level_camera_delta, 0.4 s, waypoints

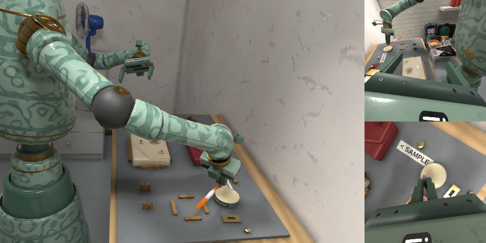R 191 542 779, 25 88 41, 84 2 -55, 11. L -150 366 1180, 0 31 -95, -96 26 8, 110. Base. Camera 1396, 5 41 91, 99 -12 0

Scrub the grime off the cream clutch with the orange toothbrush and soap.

R523523494500505499489 L500500500 B500500500
